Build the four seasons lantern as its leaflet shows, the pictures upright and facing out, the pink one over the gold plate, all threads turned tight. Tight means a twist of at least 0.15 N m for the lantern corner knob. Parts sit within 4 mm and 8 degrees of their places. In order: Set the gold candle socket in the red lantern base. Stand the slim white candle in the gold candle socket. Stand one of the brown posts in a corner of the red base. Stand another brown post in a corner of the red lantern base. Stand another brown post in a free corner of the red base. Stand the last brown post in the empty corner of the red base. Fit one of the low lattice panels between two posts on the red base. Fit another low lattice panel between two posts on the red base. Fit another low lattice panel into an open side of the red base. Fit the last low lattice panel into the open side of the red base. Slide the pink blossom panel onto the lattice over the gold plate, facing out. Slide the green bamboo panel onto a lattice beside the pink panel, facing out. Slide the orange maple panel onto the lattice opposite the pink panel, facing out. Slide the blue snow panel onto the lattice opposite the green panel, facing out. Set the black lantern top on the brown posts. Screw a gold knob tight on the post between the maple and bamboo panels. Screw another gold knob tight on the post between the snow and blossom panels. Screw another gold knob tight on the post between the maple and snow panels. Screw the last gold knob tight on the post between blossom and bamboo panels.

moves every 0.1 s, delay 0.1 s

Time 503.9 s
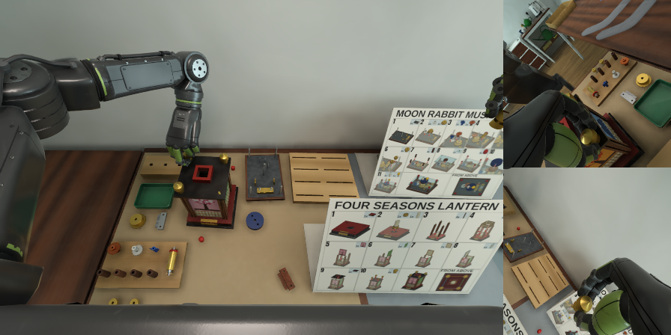C555 R598554318499600500460500592018t515528624i524561625m506561626r490543556l478542551e633545237 L454614346501600500534500594019t515472624i524440626m506438625r490457556l478459551e419545316 E500555

L499499499500500500500t500503500i500496500m500496500
Lt500506500i500491500m500492500r500501501l500500501
L500499499500499500500t500507500i500489500m500491500r500502504l500501503
L500499498500492500500t500504500i500493500l501503504
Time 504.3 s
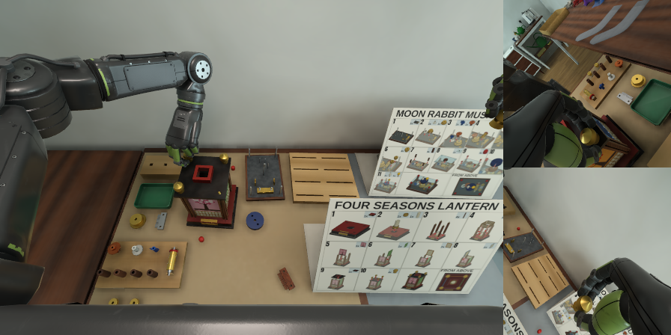C555 R598554318499600500460500591018t514528624i524561625m506561626r490543556l478542551e633545237 L454614346501600500534500594033t515478624i524431626m506430625r490458557l478459552e420545316 E500555

L499499498500472500500t500501500r500501506l501502505e492501497
L498499499500454500500r500501505
L498499499500447499500r500500504
L498499499500445499500m501500500r500500502l500500502e465503485
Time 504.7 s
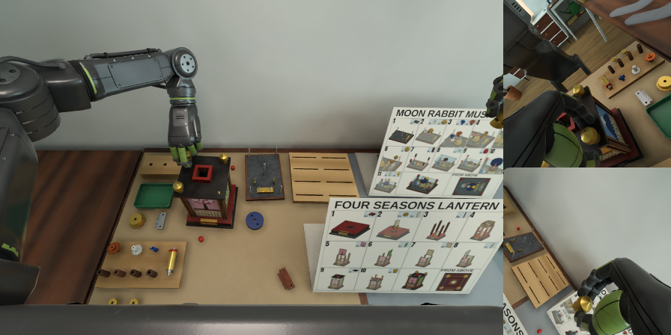C555 R598553318499600500460500591018t514528624i524561625m506561626r490543556l478542551e633545238 L454613346500600500487500599037t515479624i524428626m506427625r490460563l478461557e415546314 E500555

L499499499500446499500r500500502
Rt502511497e500500500 L499498499500446499500r500500502l501500502e460497476
L499500498500446499500
L499498498500452499500e466495473
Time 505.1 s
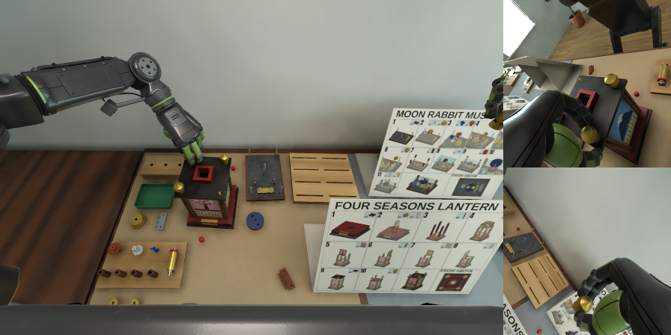C555 R598554318499600500460500592018t515528624i524561625m506561626r490543556l478542551e633545237 L455614346500600500414500552036t515479624i524428626m507427625r490460566l479461559e396546303 E500555

L500498498500472498500l500500501
Rt500508498i499496499m500495498
hold
L499500500
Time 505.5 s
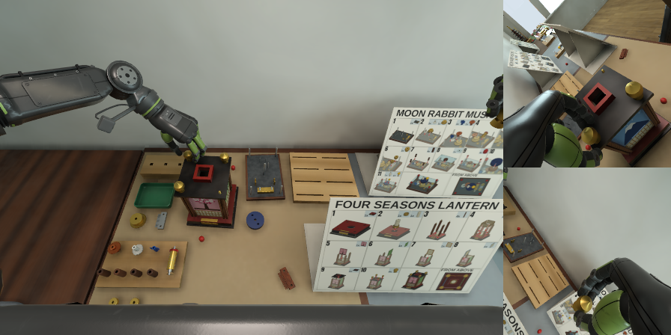C555 R598553319499600500460500591018t515528624i524561625m506561626r490543556l478542551e634545238 L455613346501600500404501529036t515479624i524428626m507427625r490460566l479461560e391545299 E500555

hold
hold
L498498498
hold
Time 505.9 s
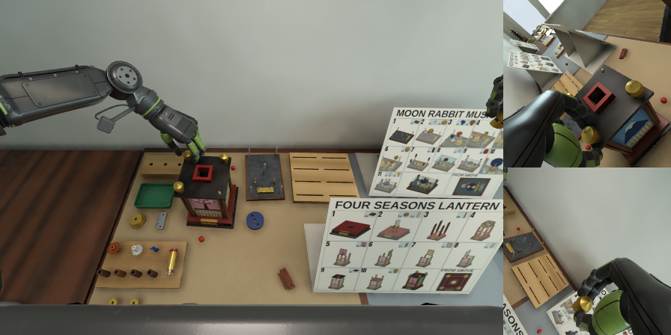C555 R598553318499600500460500591018t515528624i524561626m506561626r490543556l478542551e633545238 L455613345501600500404501529036t515479624i524428626m507427625r490460566l479461560e390545298 E500555

Rt501509498
Ri499495499
Rt501510498
L499499499500499501500
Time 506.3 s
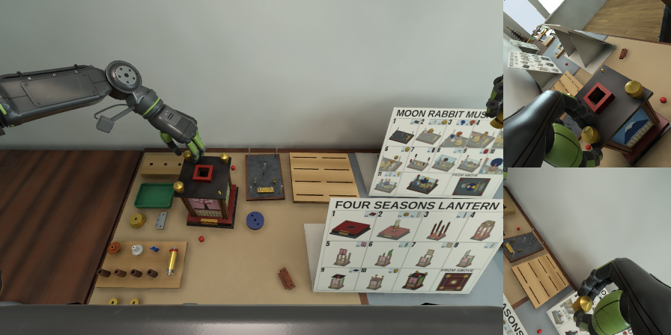C555 R598553318499600500460500591018t515528624i524561626m506561626r490543556l478542551e633545238 L455613346501600500404501529036t515479624i524428626m507427625r490460566l479461560e390545298 E500555

L499499499500484501500
L499499499501463500500e481490480
L498499498501455499500
L499498498500460499500
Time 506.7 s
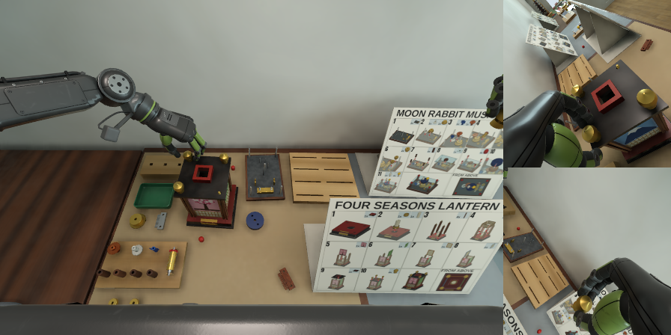C555 R598553318499600500460500591018t515528624i524561626m506561626r490543556l478542551e633545237 L454614345500600501400500495036t515479624i524428626m507427625r490460566l479461560e386543294 E500555

L500499499500465499500e495478490
L500499500500468500500
L500499499500472500500e502478497
L500499498500475499500e500491497
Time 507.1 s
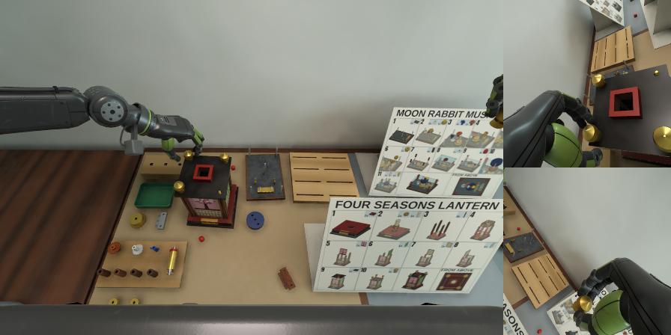C555 R598553319499600500460500591018t515528624i524561626m506561626r490543556l478542551e633545238 L455614346499600501417500444036t515479624i524428626m507427625r490460566l479461560e383532289 E500555

L499499498500476499500e496503496
L499499499500476499500e495513497
L499499500500472500500
L499500500500466500500
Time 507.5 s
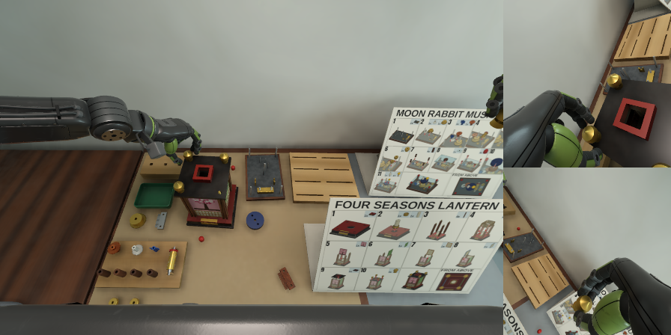C555 R598553318499600500460500591018t515528624i524561626m506561626r490543556l478542551e634545238 L455614345500600500444500417036t515479624i524428626m507427625r490460566l479461560e382535288 E500555

L499498500501463500500
L500499500500457500500
L500499500500451499500e526505529
L500499500500446499500
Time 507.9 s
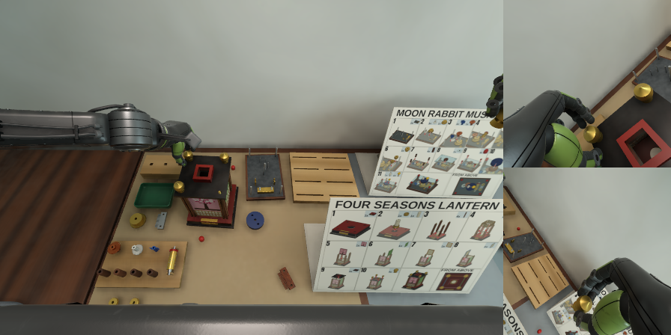C555 R598553319499600500460500591018t515528624i524561626m506561626r490543556l478542551e634545238 L454614346500600500503500400036t515479624i524428626m507427625r490460566l479461560e387540295 E500555

L500499500500445500500
L500500499500445500500e541507533
L499499499500445500500t500498500i500502500m500502500
L499499498499445500500t500495499i500503499m500502499r500500499l500500499e540506524
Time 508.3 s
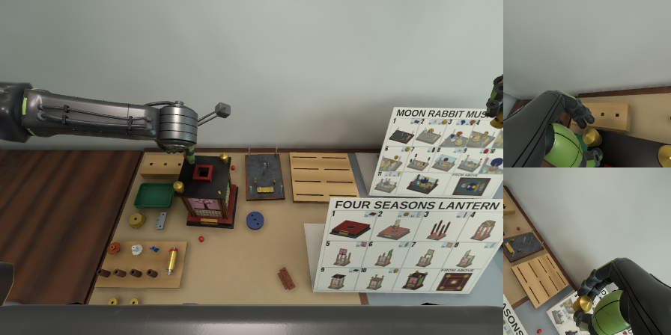C555 R598553318499600500460500591018t515528624i524561626m506561626r490543556l478542551e633545238 L454613346500600501574501433036t515479624i524428626m507427625r490460566l479461560e403543308 E500555

L499500497498447500500t500498500i500501500m500502500r500501500l501500500e540491520
L499500498499464500500e527487512
Rt500510497i498494498 L499499499500484500500
hold
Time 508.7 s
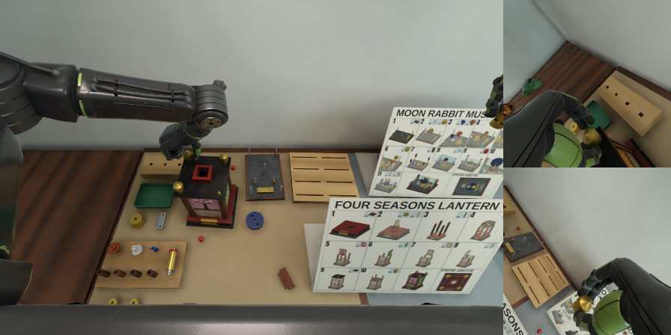C555 R598553318499600500460500591018t515528624i524561626m506561626r490543556l478542551e633545238 L454614346499600500598501479032t515476624i524429626m507429625r490460566l479461560e413541313 E500555

Lr500499500
Lt500497500i500504500m500504500
Lt500495500i500506500m500505500
L500499500499501500500t500495500i500506500m500505500
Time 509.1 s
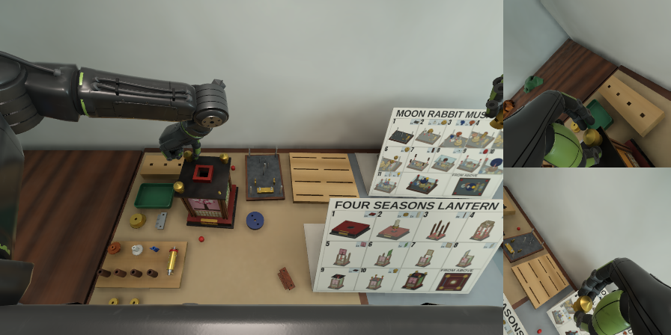C555 R598553318499600500460500591018t515528624i523561626m506561626r490543556l478542551e633545238 L454614346499600500598501480026t515474624i524433626m507433625r490460566l479461560e414541314 E500555

L500499500t500495500i500506500m500505500
Lt500501500i500506500m500505500
Li500504500m500505500
L499499499500501500500t501496499i499502499m500501499
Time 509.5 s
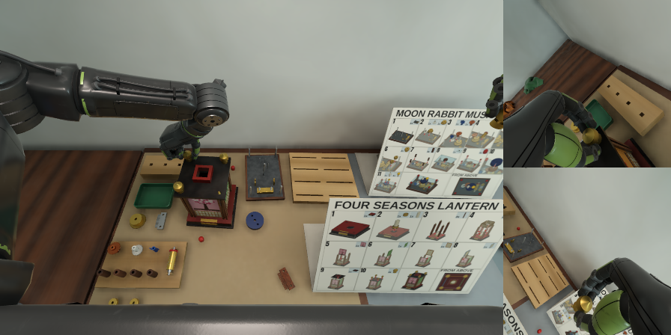C555 R598554318499600500460500591018t515528624i523561626m506561626r490543556l478542551e633545238 L454613346499600499598500479021t515474625i524439626m507438626r490460566l479461560e414541314 E500555

Lt501489498i499502499m500501499r500500498l500500499
L499500499500503500500t501484496i499504498m499502498r500500497l500500497
L499499499501519499500i499506498m499504498r500500497
L499499499501539499500t501488497i499507498m500505498r500500497l501500497e479488489
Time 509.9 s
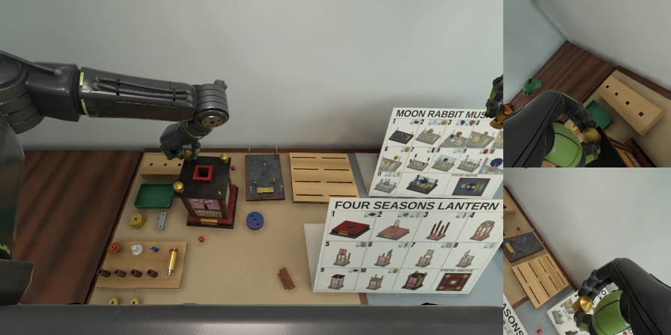C555 R598554318499600500460500591018t515528624i523561626m506561626r490543556l478542551e633545237 L454614346500600499595500467018t515470624i524438626m506437625r490460564l479461557e412540313 E500555

L498499499500551500500r500500497
L498499499500554501500r500500497l501499498
L499499499500555500500r500500497l500500498e462491474
L499499499500555500500
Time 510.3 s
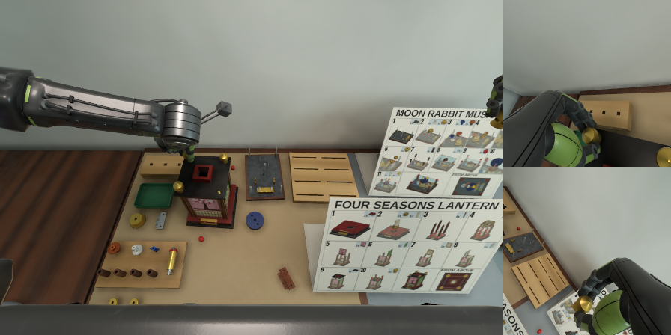C555 R598553318499600500460500591018t515528624i523561626m506561626r490543556l478542551e633545238 L454614346499600499554500416018t515471624i524438626m507438625r490460561l479461555e402536307 E500555

L499499499501555500500t500488497r500499497l500500498e463495467
L499499499501554499500
L499499498500548499500
L498499499500541500500r500499498l500499499e490489485
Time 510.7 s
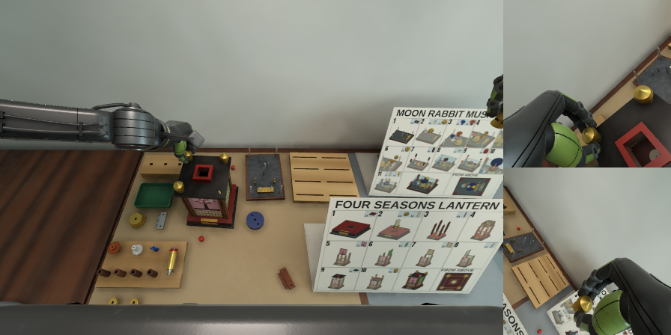C555 R598553319499600500460500591018t515528624i523561626m506561626r490543556l478542551e634545238 L455614346499600500469499405018t515470624i524438626m507437625r490459558l479461553e385533292 E500555

L499500499500537500500e502477495
L499499500500531499500
L498499500500523499500t500489497r499498499l500499499
L498499501501519500500e506491503
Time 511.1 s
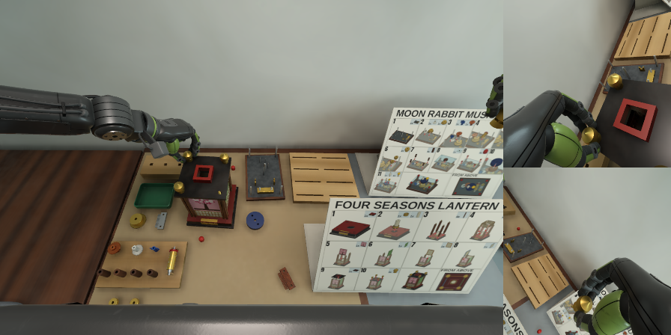C555 R598553319499600500460500591018t515528624i523561626m506561626r490543556l478542551e633545238 L455614345500600500430500428018t515470624i524438626m507437625r490458556l478459551e387524291 E500555

L498499501501518501500e496510500
L499499500500519500500
L499499499500520500500e487533496
L499499499500527500500e490541499
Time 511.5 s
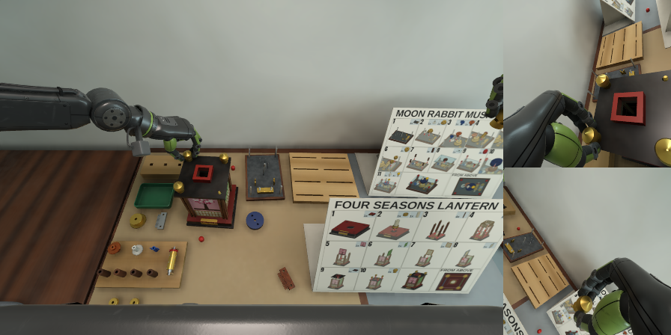C555 R598553319499600500460500591018t515528624i523561626m506561626r490543556l478542551e633545238 L455614346499600500413500450018t515471624i524438626m507437625r490457556l478459551e384532290 E500555

L499499499500534500500e495542502
L499499499500539500500
L499499499500546500500
L499499499500552500500
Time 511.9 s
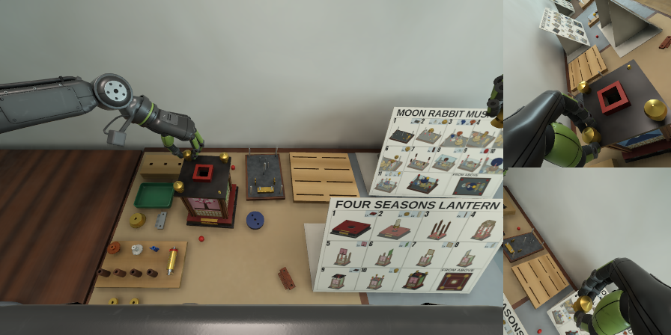C555 R598553319499600500460500591018t515528624i523561626m506561626r490543556l478542551e634545238 L455613346500600500400500504018t515470624i524438626m507437625r490457556l478459551e386545295 E500555

L499499499501555500500
L499499499501555500500e538504531
L499499499500555501500
L499499499500555501500e544496527
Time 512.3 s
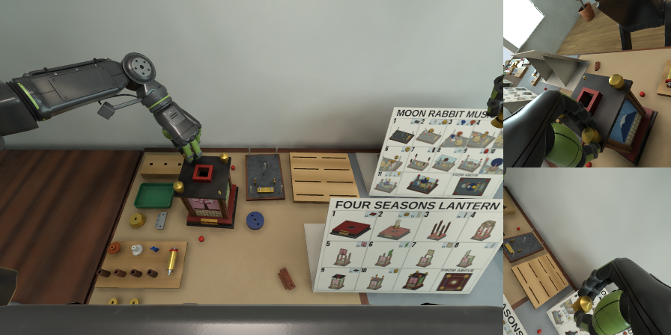C555 R598553318499600500460500591018t515528624i523561626m506561626r490543556l478542551e633545238 L455614346501600500434501575018t515470624i524438626m507437625r490457556l478459551e402549307 E500555

L499499499501555501500
L499499499501555501500e538493518
L499499499501555501500t499489497l500499500
L498499499501550502500t499492498i499505499m500504499e525492509
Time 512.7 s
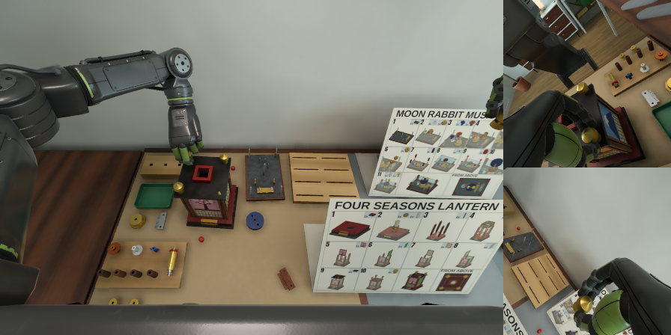C555 R598553318499600500460500591018t515528624i523561626m506561626r490543556l478542551e633545237 L455614346502600499509501600018t515470624i524438626m507437625r490457556l478458551e416547315 E500555

L498499499501530501500t500498500i500501500m500501500l501500500
Lt500501500i500499500m500499500l500501500
L498499499500500501500t500503500i500497500m500497500
Lt500505500i500493500m500494500
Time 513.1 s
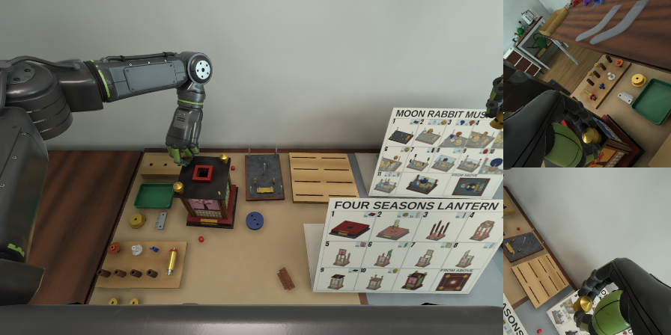C555 R598554318499600500460500591018t515528624i523561626m506561626r490543556l478542551e633545237 L454614346501600499534501594022t515473625i524436626m507436625r490457556l478459551e420546316 E500555

L499500499500499500500t500508500i500490500m500491500r500501502l501500501
L499500499500494500500t500505500i500493500m500493500r500502506l501502505
L499499499501475500500m500497500r500502504l501501504
L499499499501456499500r500502506l501502504e480504493
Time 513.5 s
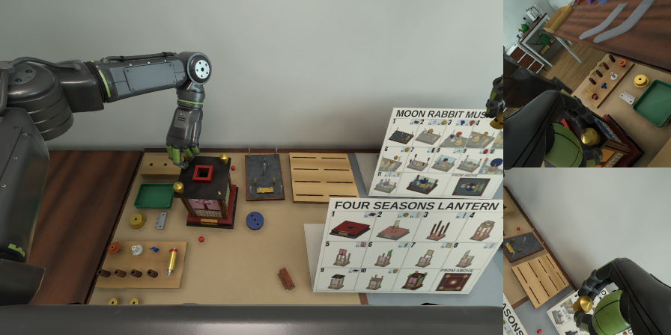C555 R598554318499600500460500591018t515528624i523561626m506561626r490543556l478542551e633545237 L454614346500600499526501596037t515479625i524427626m507427625r490458560l478460554e419546316 E500555

L498499499500446499500r500501505l501501503
L498499499500445499500r500501505e466503485
L499499499500446499500r500500502l500500502
L499499498500445499500r500500501e459498476
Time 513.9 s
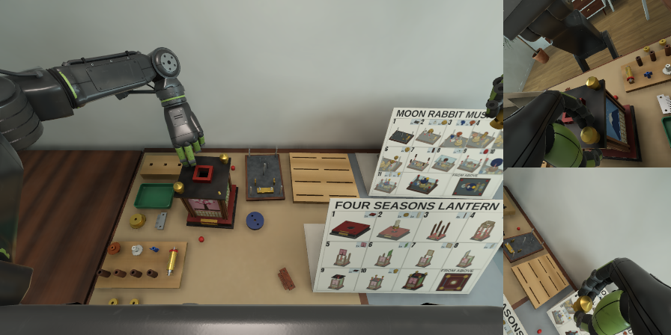C555 R598553318499600500460500591018t515528624i523561626m506561626r490543556l478542551e633545238 L455613346500600500443500582037t515479625i524427626m507428625r490460566l479461558e404548309 E500555

L499498498500445499500l500500501
L499498499500450499500l501500501
L500499499500469498500
hold
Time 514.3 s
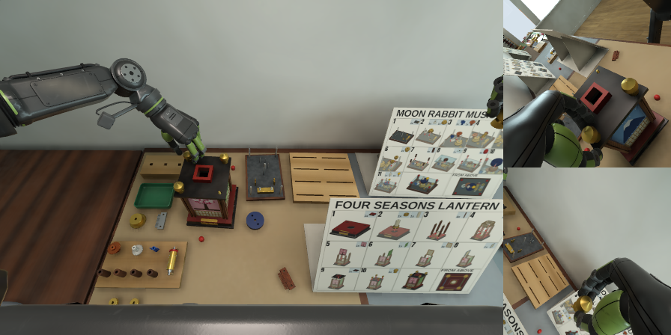C555 R598553318499600500460500591018t515528624i523561626m506561626r490543556l478542551e634545238 L455614346501600500405501530037t515479625i524427626m507428625r490460566l479461559e390547299 E500555

hold
hold
L499499499
L499499498500495500500
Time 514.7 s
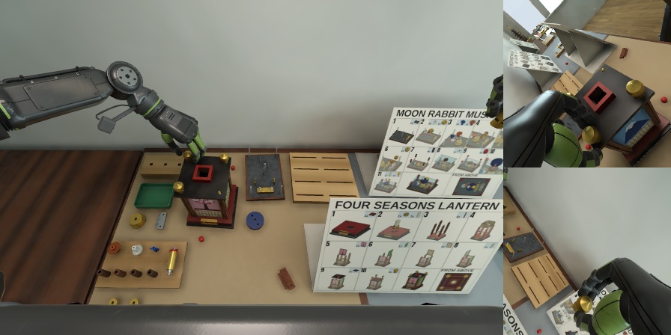C555 R598553318499600500460500591018t515528624i523561626m506561626r490543556l478542551e633545238 L455614346501600500404501529037t515479625i524427626m507428625r490460566l479461559e390547298 E500555

L498499498500475500500e487491486
L498499499500458500500
L498498499501457500500
L500499498501463500500e490481486
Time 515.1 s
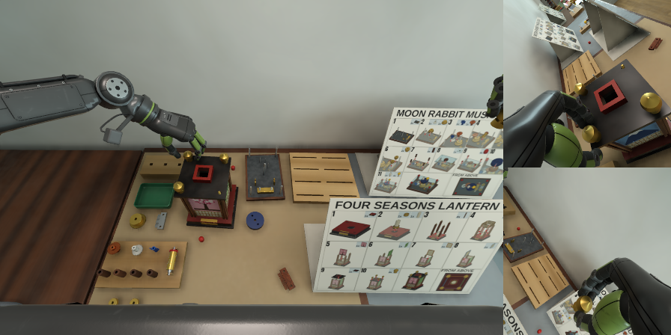C555 R598553318499600500460500591018t515528624i523561626m506561626r490543556l478542551e633545238 L455614346500600500401500488037t515479625i524427626m507428625r490460566l479461559e385544293 E500555

L500499499500467499500
L500499500500469499500
L499499499500472499500
L499499498500474500500e500491498
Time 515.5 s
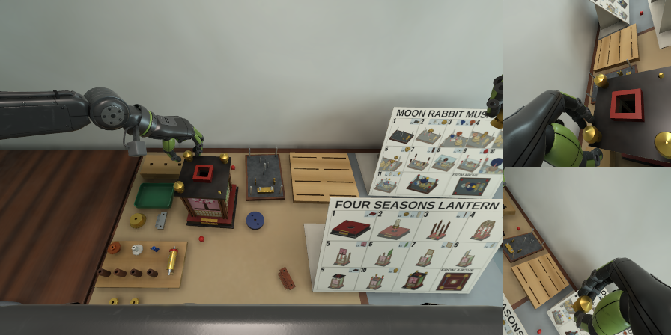C555 R598553319499600500460500591018t515528624i523561626m506561626r490543556l478542551e633545238 L455614346500600501420501440037t515479625i524427626m507428625r490460566l479461559e382534288 E500555

L500499498499475500500
L499499499499472500500
L499499500500467500500
Rt500509498i500494498 L499499501501464499500
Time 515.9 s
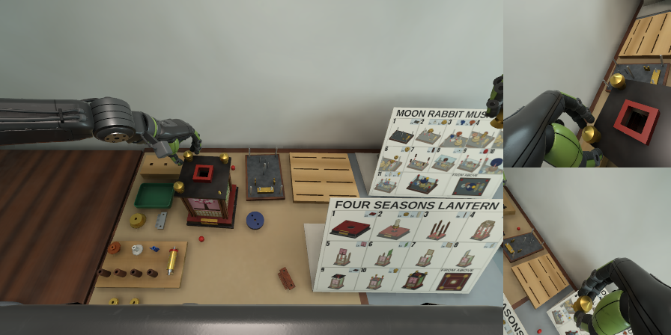C555 R598553319499600500460500591018t515528624i523561626m506561626r490543556l478542551e634545238 L455614346499600500451499413037t515479625i524427626m507428625r490460566l479461559e382536289 E500555

L500498501501459499500e512509516
L500499500500452500500
L500499500500447500500e533504534
Rt501508498i499496498m500496498 L500499499500445500500
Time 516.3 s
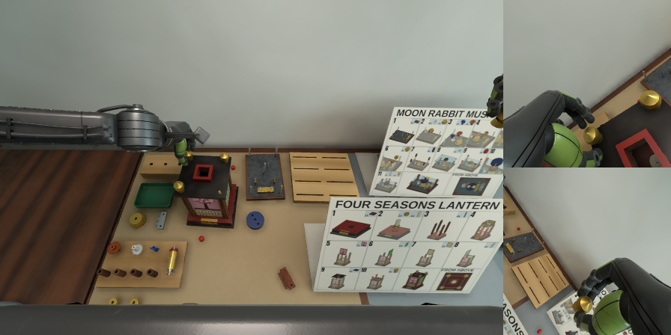C555 R598553319499600500460500591018t514528624i524560625m506561626r490543556l478542551e634545238 L455614346500600500517500402037t515479625i524427626m507428625r490460566l479461559e390539298 E500555

L500499499500445500500e542506534
L499500499500445500500
L499500499499445500500t500496499i499504499m500502499e538510524
L499501498499446499500t501492499i499506499m499504499r500500498l500499499e538502520
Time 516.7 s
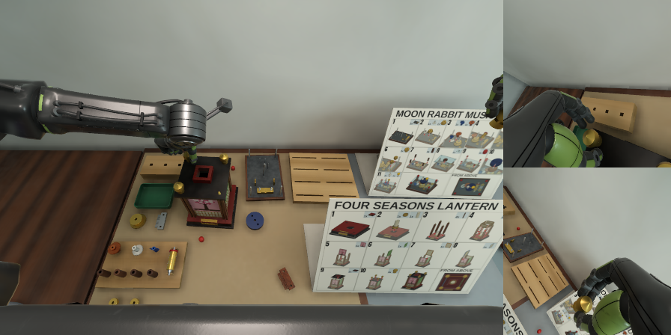C555 R598554318499600500460500592018t514528624i524561625m506561625r490543556l478542551e633545237 L454614346499600501577501436037t515479624i524427626m507428625r490460566l479461559e403543308 E500555

L500499498499458500500t500497500i500502500m500501500r501500500l500499500e530492514
L500497499500479500500t500495500i500503500m500502500r500500499l500500499
L499499498500494500500t500503500i500498500m500499500r500500501l500500501
Lt500503500m500499500
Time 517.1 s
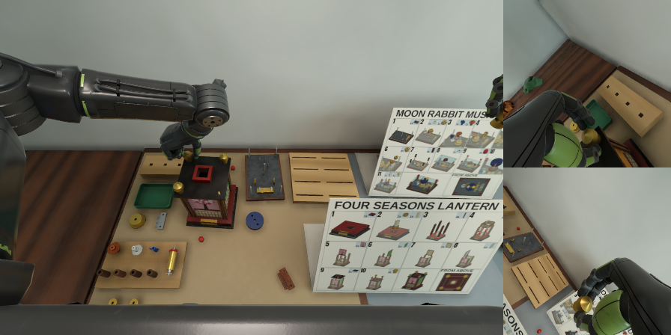C555 R598554318499600500460500591018t514528624i524561625m506561625r490543556l478542551e633545237 L454614346499600500598501480027t515473624i523432625m506430625r490460565l479461558e414542313 E500555

hold
hold
L499499500t500496500i500504500m500504500
hold
L499499500499501500500i500505500m500504500
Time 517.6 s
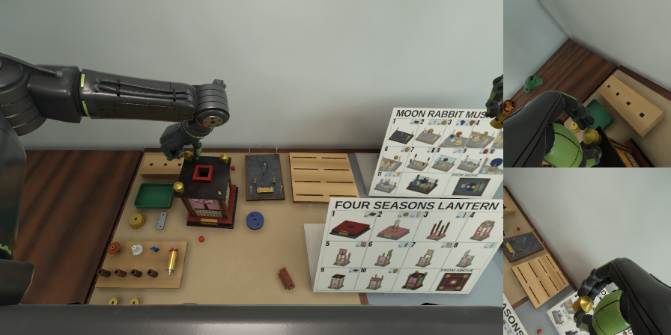C555 R598553318499600500460500591018t514528624i524561625m506561625r490543556l478542551e633545238 L454614346499600500598501480030t515476624i523430625m506430625r490460566l479461559e414542314 E500555

Lt500497500i500505500m500504500
L499499499500501499500t500497500i500505500m500504500
Rt502509498i499496499m500496499 Lt500502500i500505500m500504500
L499500499500501500500t500501500i500501500m500499500
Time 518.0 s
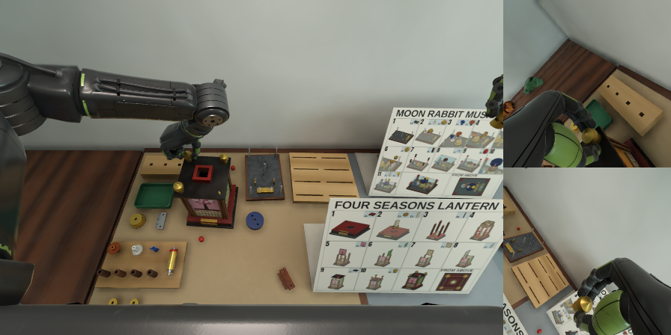C555 R598553318499600500460500591018t515528624i524561625m506561625r490543556l478542551e633545238 L454614346500600499598500478021t515472624i524437626m506436625r490460566l479461559e413542313 E500555

L499500499500505500500t500494499i500501500m500500499
L499500499500523500500t501488498i500502499m500503499r500500497l500500498
L499499499501542500500t501492498i499503498m500503499l501500497e477487488
L499499499501552500500t500493498i499505498m500504499r500500497
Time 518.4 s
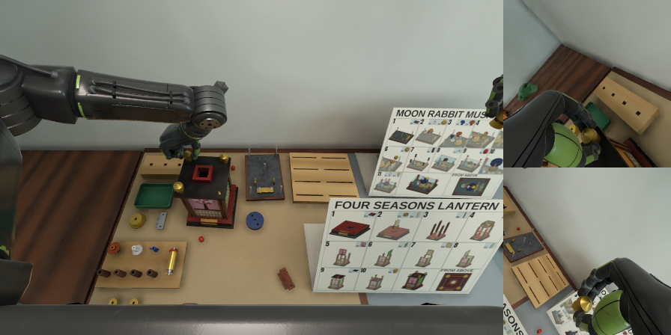C555 R598554318499600500460500591018t516528624i524561625m506561626r490543556l478542551e633545238 L454614346500600499590500457018t516471624i524438625m506436625r490460564l478461558e409539311 E500555

L498498499500555500500t499493498m500504499r500500497l501499497e466488478
L498498499500554500500t499491498i500505499m500505499r500500497
L499499499501554500500t499490498i499506499r500500497l500500498
L499499499501554500500t499489497r500500497l500500498e463496467
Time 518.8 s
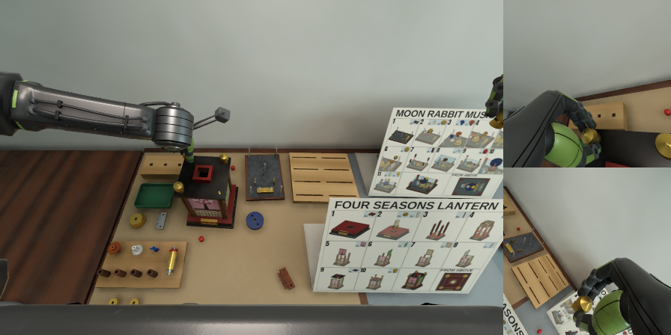C555 R598554318499600500460500591018t516528624i524561625m506561626r490543556l478542551e633545238 L455614346499600499531499405018t516471624i524439625m506437625r490460561l479460555e393536300 E500555

L498499499500553500500l500500498
L498499499500547500500t498489497r500499498l500499498
L498499500500541499500e492484486
L498499500500536499500
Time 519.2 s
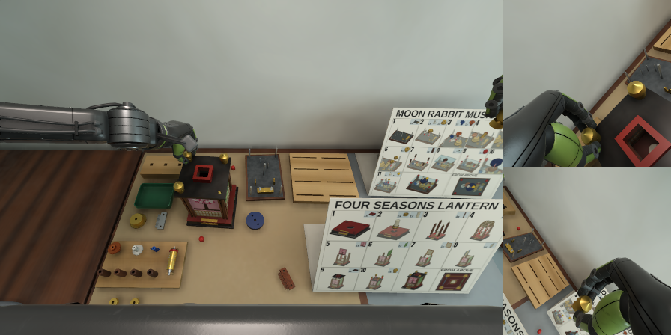C555 R598553319499600500460500591018t516528624i524561625m506561626r490543556l478542551e633545238 L455614346498600500459499409018t516470624i523439625m506437625r490460558l479459552e385532291 E500555

L498499500500528499500t498490498m500505498r499499499l500499499
L498499501500522500500
L498499502500519500500e504495503
L498499502500519500500t499490497r500499499
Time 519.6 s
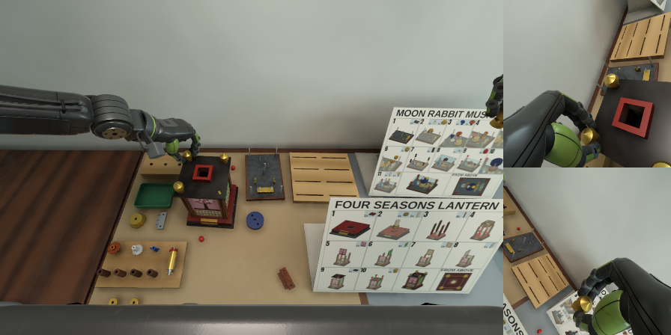C555 R598553319499600500460500591018t516528624i524561625m506561626r490543556l478542551e633545238 L455614346499600500426499432018t516471625i523439625m507437625r490459557l478458551e387526291 E500555

L498499501500519500500e489528497
L498499501500523500500
Rt500508498 L497499501500528500500
L498499501500532499500
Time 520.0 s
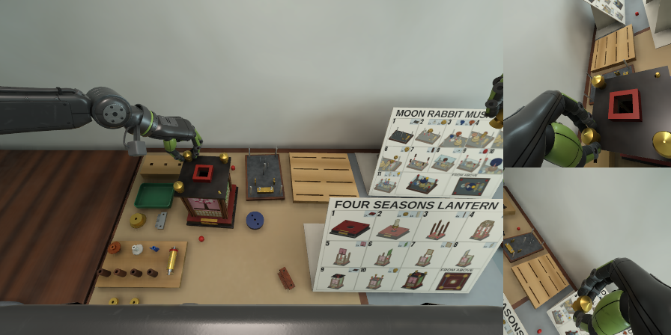C555 R598553319499600500460500591018t516528624i524561625m506561626r490543556l478542551e633545238 L455614346499600500411499455018t516471624i523439625m507437625r490458556l478458551e384535290 E500555

L499499501499537499500
L499499501499545500500e520514523
L499499501500552500500t497490497r500499499
L500499500499554500500
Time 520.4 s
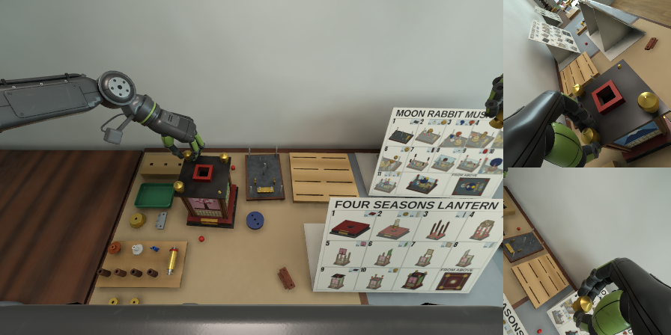C555 R598553319499600500460500591018t515528624i524561625m506561626r490543556l478542551e634545238 L455614346499600501402499519018t516471624i523439626m507437625r490458556l478458551e391544299 E500555

L500499499499554500500e540508532
L500499499499555500500
L500498499500555501500e545499527
L500498499500555501500
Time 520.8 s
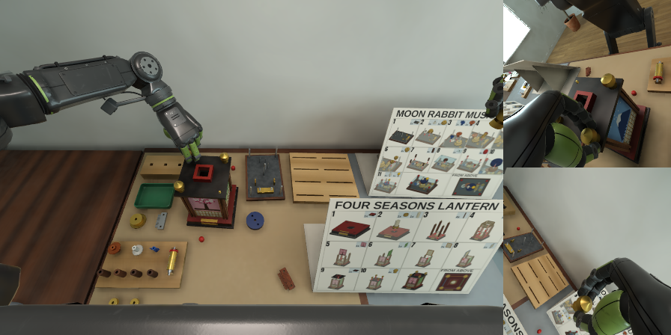C555 R598554318499600500460500592018t515528624i524561625m506561626r490543556l478542551e633545237 L455614346501600501437500578018t516470624i523439625m507437625r490457556l478458551e403547308 E500555

L500498499500555501500
L500499499499555501500e534495513
L500498499499546501500t498494499i500503499m500503499
L500498498499525501500t499499500i500501500m500501500
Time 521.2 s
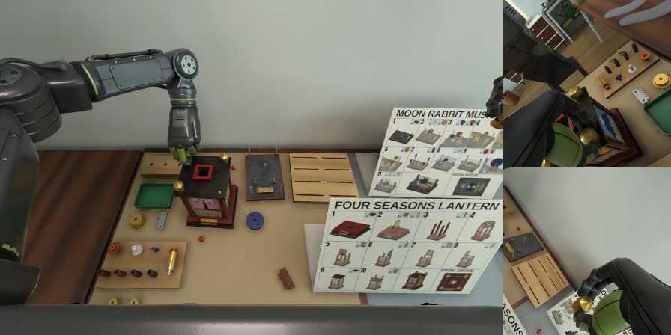C555 R598553318499600500460500592018t515528624i524561625m506561626r490543556l478542551e633545237 L454614346501600500512499599017t517470624i523439625m506437625r490457556l478458551e417545315 E500555

Lt498503500i500498500m500498500
Lt498504500i500496500m500496500
Lt498508500i500489500m500492500r500501501l500501501
L500499499500499500500t499507500m500493500r500501502l500500503
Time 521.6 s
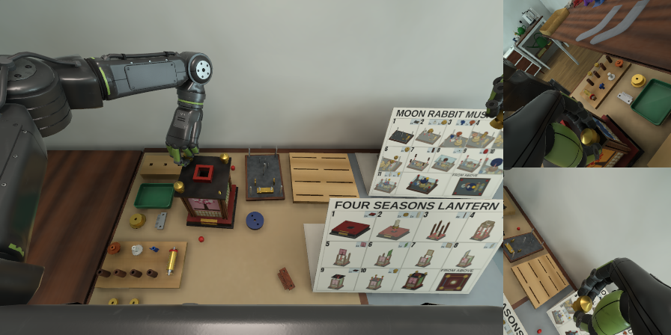C555 R598553318499600500460500591018t515528624i524561625m506561626r490543556l478542551e633545237 L454614346501600499534500594022t516473624i523437625m506435625r490457556l478458551e420545316 E500555

L500499499500491500500t499504500r500502506l500501504
L499499499500473500500r500501504l501503504
Re499500501 L498499499500457500500t500498500i500502500m500501500l501502504e481504493
L498499498500451499500r500502503l501501504
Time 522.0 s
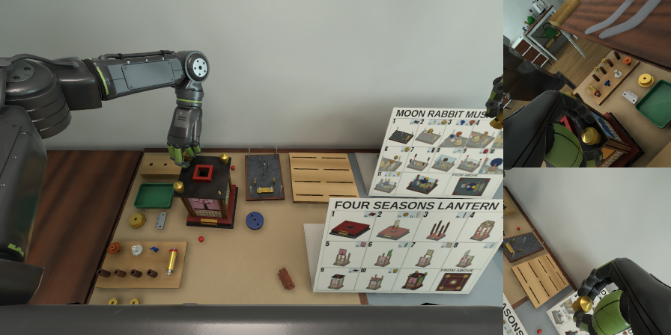C555 R598553318499600500460500591018t515528624i524561625m506561626r490543556l478542551e633545237 L454614346500600499508500600037t515479624i524427626m506428625r490459561l478461556e416546315 E500555

L498499499500458499500t500498500r500502503
L499499498500477499500r500501503
L500498499500493500500
L500499499500499500500r500499501
